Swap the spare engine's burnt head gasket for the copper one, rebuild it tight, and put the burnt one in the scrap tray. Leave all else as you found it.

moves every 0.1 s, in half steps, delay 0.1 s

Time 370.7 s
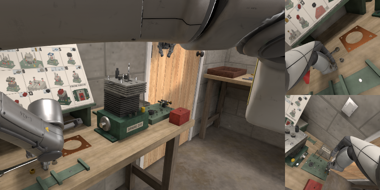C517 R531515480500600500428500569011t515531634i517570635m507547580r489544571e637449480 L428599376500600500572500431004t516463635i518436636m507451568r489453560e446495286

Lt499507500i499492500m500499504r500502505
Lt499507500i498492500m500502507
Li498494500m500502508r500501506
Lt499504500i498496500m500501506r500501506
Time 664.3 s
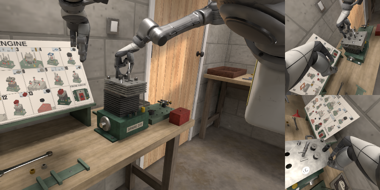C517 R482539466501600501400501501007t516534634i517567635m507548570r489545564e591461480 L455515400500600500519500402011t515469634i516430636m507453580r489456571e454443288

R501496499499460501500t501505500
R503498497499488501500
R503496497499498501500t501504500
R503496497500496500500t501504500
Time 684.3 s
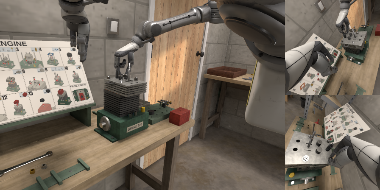C517 R482539466500600500404500471002t517539635i516567636m506547581r490544571e590461480 L455515400500600500519500402011t515469634i516430636m507453580r489456571e454443289

R503500500500560500500t501512496i502488496m501500496e501494499
R504498496500572500500t501511497r500500497
R503498497500586500500t501511497m500500497r500500497
R501498499501600501500t500509497m500500497r500500497
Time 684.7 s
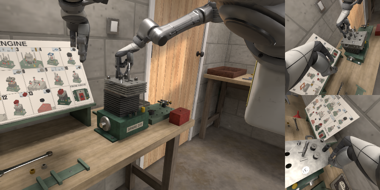C517 R482539466501600500403501524000t517542634i517563635m507547576r490544567e590461480 L455515400500600500519500402011t515469634i516430636m507453580r489456571e454443288

R501498499501606501500t500509497m500500497r500500497
R501498499501606501500t501510496m500500497r500500497e431508474
R501498499503606500500t501511496m500500497r500501497
R500498500503606500500e409500454
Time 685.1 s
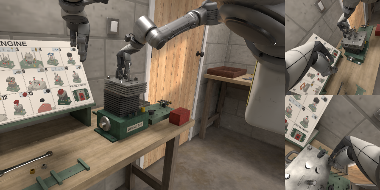C517 R482539466499600499439501579000t517539634i517563635m507547573r490544563e582464478 L455515400500600500519500402011t515469634i516430636m507453580r489456571e454443289

R500498500501606499500t501512497i501492498m500500497r499501498
R501498499501592499500t501507498i501496499m500500498
R501498499503550497500t500501500i500502501m500500501r500500501
R503498500503500497500t500498500i500503500m500500503r501499502
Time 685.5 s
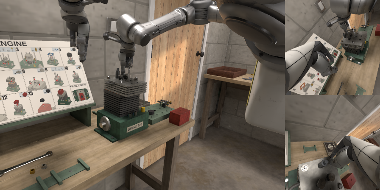C517 R482539465499600499503501600000t517541634i518561634m507547570r489545561e566465469 L455515400500600500519500402011t515469634i516430636m507453580r489456571e454443289

R504498502501448499500t499497500i499503500m500500502e533490521
R506498503500412500500i499503500
R506498500500396500500t500497500i500503500
R506500500500394500500t500497500e582504543
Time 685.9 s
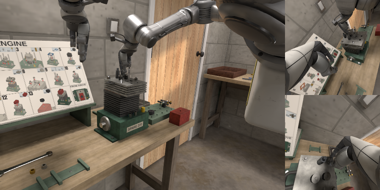C517 R482539466500600500453500588003t516537634i517565634m507547572r490544563e575464474 L455515400500600500519500402011t515469634i516430636m507453580r489456571e454443289

R504498499499394501500m500500501r500500501
R504498499499394501500t500498500e567500527
R504498502499396501500t500498500i500499500m500500501
R504498502499402501500m500500501r500500501e527470502
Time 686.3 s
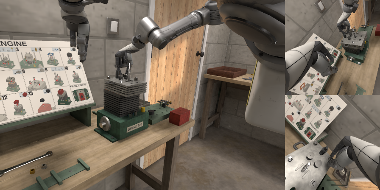C517 R482539465501600501408501539005t516535634i518566634m507547573r490544564e587463479 L455515400500600500519500402011t515469634i516430636m507453580r489456571e454443289

R503498503497414503500t499498500
R501498501497428503500t499500500i499502501m499500507r499500507
R500498500499438501500t500505499i500498500m499500505r499500505e491524503
R501498499499462501500t501510498i501494498m499500500r500501500
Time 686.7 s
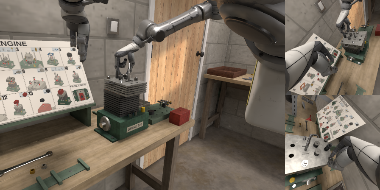C517 R482539466500600501402500481006t516534634i517567635m507547577r489544569e589457479 L455515400500600500519500402011t515469634i516430636m507453580r489456571e454443289

R504498499499488501500t501511497i501491497m500500497r500500497
R504496499500500500500t501509498m501500497r500500497
R503496497500496500500t500507498m501500497r500500497
Rt500506498i501493498m500500497r500501497
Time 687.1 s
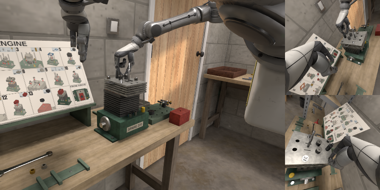C517 R482539466500600500404500470000t517540633i517564634m507547575r489544566e590460480 L455515400500600500519500402011t515469634i516430636m507453580r489456571e454443289

R501498499500498500500t500507498m500500497r500501497
Rt500508498m500500497r500501497
Rt500508498m500500497r500501497
Rt500508498i501492498m500500497
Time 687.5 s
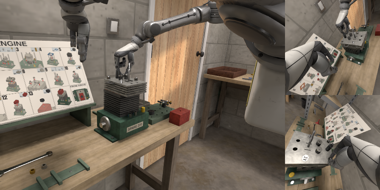C517 R482539466500600500405500469001t517539633i517564634m507547571r489545562e590461480 L455515400500600500519500402011t515469634i516430636m507453580r489456571e454443288

R503498497500504500500t500508497m500501498r500501499
R504498499500510500500t500509497m500501498
R503498500500530500500t500509497
R504500499500552500500t500509497i501491497e504498502
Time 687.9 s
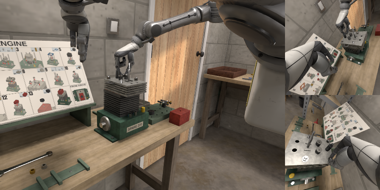C517 R482539466500600500403500474001t517539633i517564635m507548568r489547560e590460480 L455515400500600500519500402011t515469634i516430636m507453580r489456571e454443289

R504500496500566500500t500509497e510540513
R503500497500580500500t500509497e502558514
R503500500501594501500t500509497
R501498499501604501500t500508498
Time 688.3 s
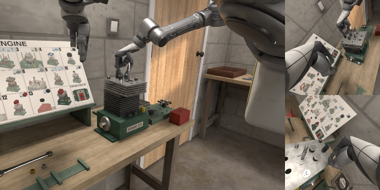C517 R482539466501600499403501526001t517539633i517564635m507548568r489547560e591464481 L455515400500600500519500402011t515469634i516430636m507453580r489456571e454443289

R501498499501606501500t500508498e434512477
R500498500500606500500t500509497
R500498500501606499500t500509497e411504458
R501498499501606499500t500510497i501493498e405502449
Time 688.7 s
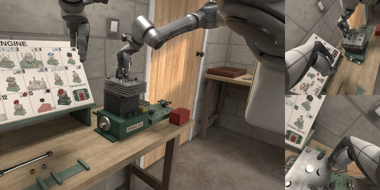C517 R482539466499600499449501586002t516538634i517563634m507548567r489547560e580468478 L455515400500600500519500402011t515469634i516430636m507453580r489456571e454443289

R501498499503602497500t500509497i501494498e407494442
R503498500502568496500t500504499i500498499
R503498500502522496500t500500499i500501500
R504500502501468499500t500499500
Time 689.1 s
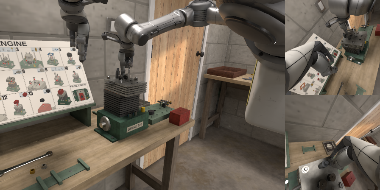C517 R482539466499600500504500600002t516537634i517564634m507548567r489547560e565467469 L454515400500600500519500402011t515469634i516430636m507453580r489456571e454443289

R504498502500422500500t500499500i500501500e554494534
R506498500500400500500
R507498499500394500500e582498543
R506500500500394500500i500499500
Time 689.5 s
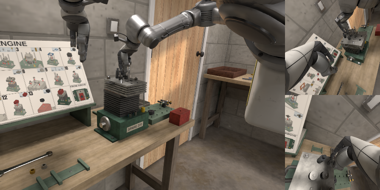C517 R482539466500600500451500587005t516536634i517565634m507548567r489547560e574466474 L455515400500600500519500402011t515469634i516430636m507453580r489456571e454443289

R503498500499394501500
R504498502497396500500i500498500e559496521
R506498500497398500500m500500501
R504498502499406501500t500499500r500499501e511460495
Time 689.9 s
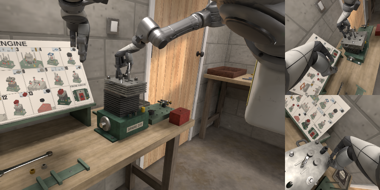C517 R482539466502600501405501530004t516536634i517564635m507548567r489547560e589465480 L455515400500600500519500402011t515469634i516430636m507453580r489456571e454443288

R503498500497420503500t500498500i500501500m500499502r500499502
R501498501497430503500t500499501i500503501m500499508r500498507
R500498497499452501500t501503501m499499512r500498510
R503498497499484501500t501504500
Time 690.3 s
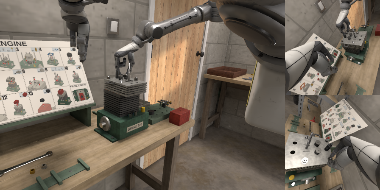C517 R482539466500600500403500474006t516535634i517567635m507547574r489544566e590459480 L455515400500600500519500402011t515469634i516430636m507453580r489456571e454443289

R504498499500498500500t501506500
R504498499500496500500t500502499i500498499
R501498499500498500500t500505498i500493498m500500499r500500499
R501498499500506500500t501509497i501490497m500500496r500500497
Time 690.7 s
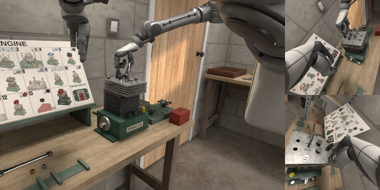C517 R482539466500600500405500469002t517538634i517567635m506547580r489544571e590461480 L455515400500600500519500402011t515469634i516430636m507453580r489456571e454443289

R501498499500526500500t501510497i501490497r500500497
R504498499500550500500t501511496m500500497r500500497e503494500
R504498496500566500500t500510497m500500497r500500497
R503500497500580500500t500509497m500500497r500500497
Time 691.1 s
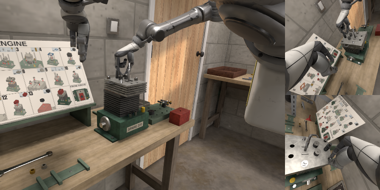C517 R482539466501600500400501494000t517540633i517565635m506547576r489544567e590459480 L455515400500600500519500402011t515469634i516430636m507453580r489456571e454443289

R500498497501594501500t500509497m500500497r500500497
R500498497501604501500t500508498i501492498m500500497r500501497
R500498497501606501500t500508498m500500497r500501497e440514480
R500498500501606501500t500509497m500500497r500501497
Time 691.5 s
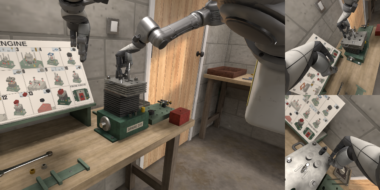C517 R482539466500600499419501559000t517540634i517564635m507547572r489544563e587464480 L455515400500600500519500402011t515469634i516430636m507453580r489456571e454443289

R500498500503606500500t500510496m500500497r500501498e413500458
R500500500501606499500t500510497m500501498
R500500500503604497500t500510497i501494498r500501499
R503498500503572497500t500505499i500497499e432508457
